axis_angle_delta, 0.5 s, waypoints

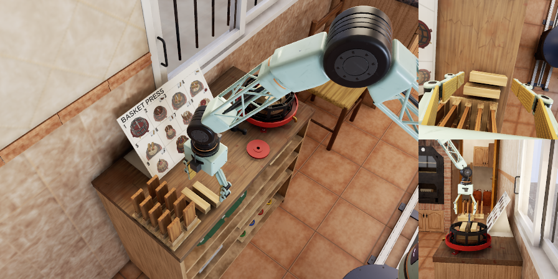R 825 309 935, 0 -1 -100, -100 -1 0, 134. Camera 375 819 2051, 41 -47 -78, -77 -64 -1

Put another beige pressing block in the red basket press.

position: -0.1 0.4 -0.9; rotation: 0.65 -0.06 -0.76 1.1
